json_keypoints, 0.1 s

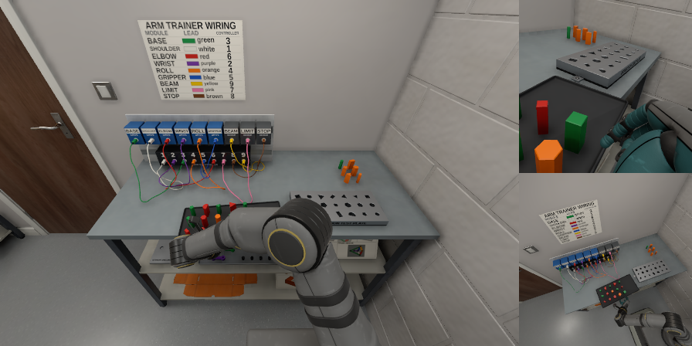R 417 245 65, 57 6 -82, 12 -99 1, 28, tips 13 11 104, 13 67 106, 5 36 62. Base. Camera 25 159 667, 77 -1 -63, -1 -100 0
{"arm": {"points": [349.0, 236.8, 163.5, 414.2, 268.4, 64.9, 420.0, 220.7, 65.1], "thumb": [12.6, 11.3, 104.4], "index": [13.0, 67.5, 105.6], "middle": [5.3, 36.4, 62.4]}, "base": [0.0, 0.0, 0.000]}

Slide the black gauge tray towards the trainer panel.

{"arm": {"points": [340.6, 263.7, 135.4, 402.3, 293.5, 34.0, 406.8, 245.7, 34.1], "thumb": [12.6, 11.1, 104.4], "index": [13.0, 67.1, 105.6], "middle": [5.3, 36.4, 62.5]}, "base": [-0.1, -0.1, 0.000]}
